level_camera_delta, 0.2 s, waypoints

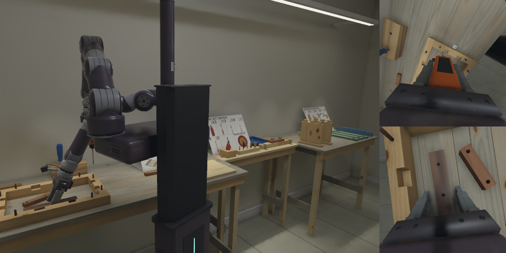R -608 569 1062, -38 88 -27, -57 0 82, 62. L -496 319 1282, 1 100 2, 75 1 -66, 46. Base. Camera 1414, 0 20 98, 100 -2 0

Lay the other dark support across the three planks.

R499505500500500500500 L500499500500500500490 B500500500
